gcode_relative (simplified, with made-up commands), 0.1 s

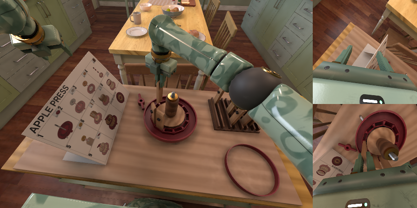R 572 42 217, 0 0 -100, -50 -86 0, 11. L 557 425 334, 52 24 -82, 43 -90 1, 72. Base. Head 7 52. Camera 161 10 597, 62 7 -78, 12 -99 0

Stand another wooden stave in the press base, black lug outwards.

T1 G91 G1 X-1.4 Y1.8 Z-2.7 A-0.1 B0.0 C-0.5 S0.0
